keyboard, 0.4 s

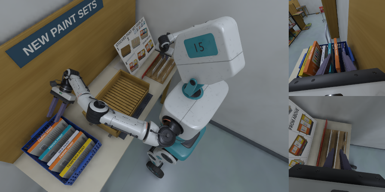R 211 901 902, 21 91 36, 87 0 -50, 22. L -458 834 350, -42 57 -70, -86 0 52, 45. Base. Camera 1057, 5 85 52, 100 -5 0

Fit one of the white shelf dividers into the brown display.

R> d4 f32 w1
